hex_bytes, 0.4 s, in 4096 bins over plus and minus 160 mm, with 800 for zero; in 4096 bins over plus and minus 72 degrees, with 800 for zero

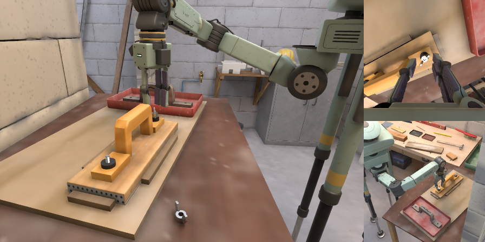R -70 171 554, 0 100 0, 66 0 75, 38. Base. Camera 1169, 1 38 93, 100 -2 0

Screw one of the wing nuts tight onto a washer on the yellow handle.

7F480580A7FE7FE2BFAE6800800800
